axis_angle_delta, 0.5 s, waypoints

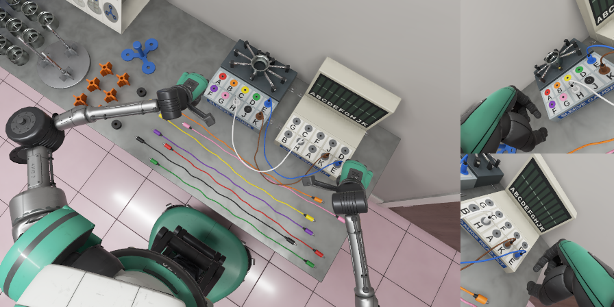R 551 -273 999, -1 -21 -98, 99 13 -3, 9, tips 15 30 124, 15 64 126, 6 43 74, -10 40 66, -21 39 60. L 538 227 998, 3 10 -100, -100 -7 -3, 8, tips 15 -30 124, 15 -64 125, 6 -43 74, -10 -40 66, -21 -39 60. Base. Camera 275 -58 1877, 18 12 -98, 54 -84 0

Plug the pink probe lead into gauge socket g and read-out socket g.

right position: -6.3 -7.9 -7.8; rotation: -0.99 -0.11 -0.12 27.5; gripper: 0.8; thumb: 0.0 0.0 0.1; index: 0.1 0.0 0.0; middle: 0.0 0.0 0.0; ring: 0.0 0.0 0.0; little: 0.0 0.0 0.0
left position: -6.0 1.8 -8.4; rotation: 1.00 0.08 -0.04 31.9; gripper: 0.8; thumb: 0.0 0.0 -0.1; index: 0.0 0.0 0.0; middle: 0.0 0.0 0.0; ring: 0.0 0.0 0.0; little: 0.0 0.0 -0.1
base: 0.0 0.0 0.0
